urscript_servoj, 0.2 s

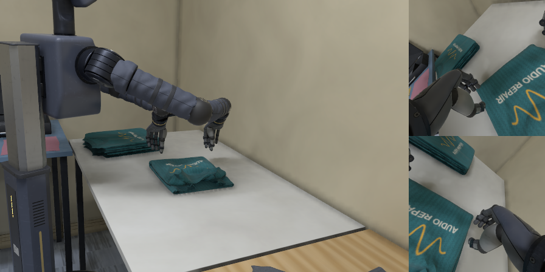R joints 58 40 -66 73 87 -58 -39, 606 -206 102, -4 -6 -100, 48 88 -7, 35, tips 15 22 124, 21 72 125, 4 72 125, -13 73 122, -27 74 109. L joints 66 -12 -96 80 52 -115 154, 410 -99 103, -3 -6 -100, -48 -87 7, 35, tips 15 -22 124, 21 -72 125, 4 -72 125, -13 -73 122, -28 -75 109. Torso joints 772. Base. Camera -604 -1295 603, 71 66 -27, 69 -72 5
servoj([1.0099, 0.7066, -1.1511, 1.2811, 1.5172, -1.0129, -0.6860]) # right
rq_move(162) # right
set_thumb([0.015, 0.022, 0.124]) # right
set_index([0.021, 0.072, 0.125]) # right
set_middle([0.004, 0.072, 0.125]) # right
set_ring([-0.013, 0.073, 0.122]) # right
set_little([-0.027, 0.074, 0.109]) # right
servoj([1.1442, -0.2089, -1.6831, 1.4047, 0.9112, -2.0119, 2.6791]) # left
rq_move(162) # left
set_thumb([0.015, -0.022, 0.124]) # left
set_index([0.021, -0.072, 0.125]) # left
set_middle([0.004, -0.072, 0.125]) # left
set_ring([-0.013, -0.073, 0.122]) # left
set_little([-0.028, -0.075, 0.109]) # left
set_torso([0.772])
set_base([0.000, 0.000, 0.0000])

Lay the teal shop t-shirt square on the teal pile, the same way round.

servoj([1.0079, 0.7098, -1.1510, 1.2855, 1.5165, -1.0115, -0.6850]) # right
rq_move(161) # right
set_thumb([0.015, 0.021, 0.124]) # right
set_index([0.021, 0.073, 0.125]) # right
servoj([1.1424, -0.2141, -1.6823, 1.3993, 0.9118, -2.0143, 2.6828]) # left
set_thumb([0.015, -0.021, 0.124]) # left
set_index([0.021, -0.071, 0.125]) # left
set_base([0.000, 0.000, 0.0824])
